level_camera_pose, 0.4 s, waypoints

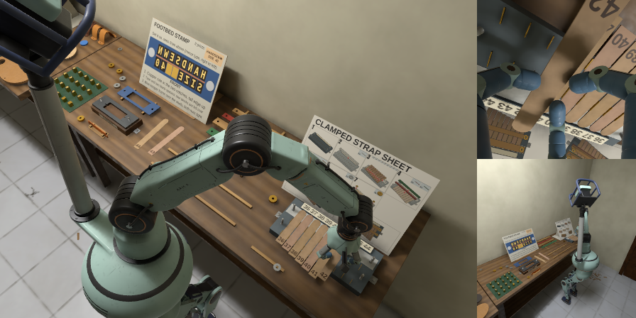R 296 1056 458, -1 100 1, -77 -1 64, 30, tips 0 -26 133, 18 12 132, -18 12 132. Base. Camera 1954, 0 79 61, 100 0 0
R574764364499600501423499564030t500500500i500500500m500500500 B500500500

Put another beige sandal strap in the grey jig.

R574766364500600501423500564015t500503498i500497499m500497499
